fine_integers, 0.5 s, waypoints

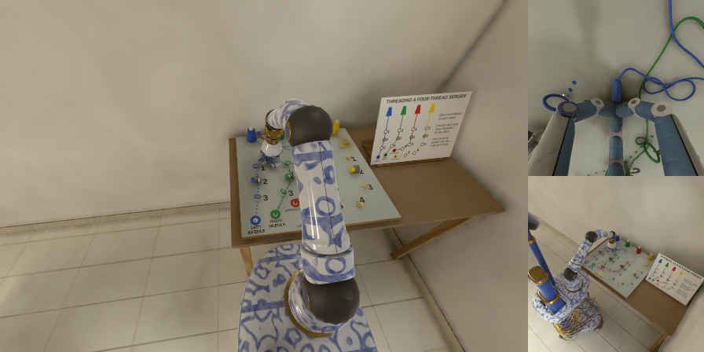R 622 45 786, 7 5 -100, 9 -100 -4, 0, tips 0 -8 133, 7 4 134, -6 4 133. Base. Head -6 51. Camera 15 142 1455, 62 -7 -78, -11 -99 0
62243,4544,78582,-30929,-1314,-1042,0,0,-812,13342,675,400,13362,-605,364,13315,0,0,0,-1133,8975

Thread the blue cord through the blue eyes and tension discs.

62258,4554,79557,-30929,-1312,-1034,0,0,-434,13075,156,59,12979,-140,126,13001,24,8,0,-1115,8973
